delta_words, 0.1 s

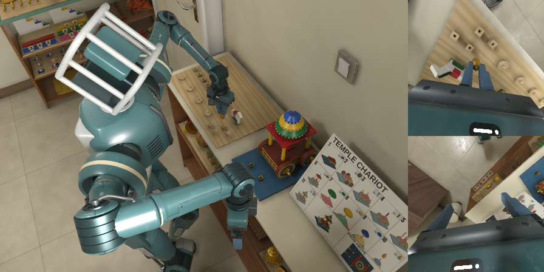R 12 893 456, 0 100 0, 11 0 99, 110. L -26 1151 1120, 1 100 0, -79 0 61, 14. Base. Camera 1238, -7 76 65, 100 9 0

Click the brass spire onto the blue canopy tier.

R right 0 L right 13 up 42 near 38 cw 10 close 14 B500500500
